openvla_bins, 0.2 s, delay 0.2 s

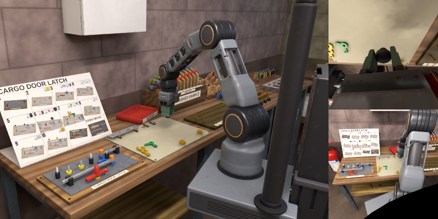R 16 12 1374, -3 94 33, 45 -28 85, 34. Base. Camera 562, 3 -94 -33

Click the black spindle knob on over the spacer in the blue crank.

114 130 108 128 132 129 0 128 128 128
